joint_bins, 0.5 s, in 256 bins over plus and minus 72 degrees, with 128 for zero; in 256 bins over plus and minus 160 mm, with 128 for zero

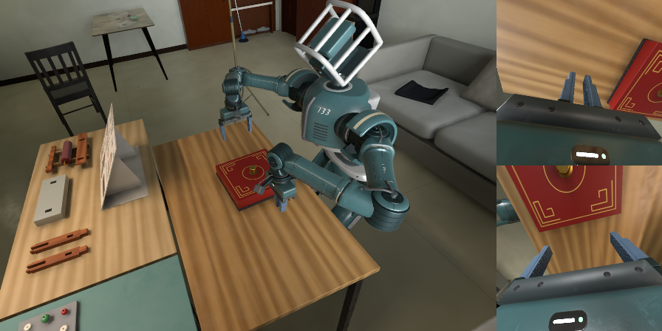R joints 91 55 -72 123 -79 105 -23, 363 -205 179, 0 1 -100, 100 5 0, 110. L joints 95 58 -85 122 -82 96 67, 374 220 141, -1 -1 -100, 5 -100 1, 16. Torso joints 279. Base. Camera 674 811 858, -25 -73 -63, -92 38 -8

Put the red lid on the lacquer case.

done
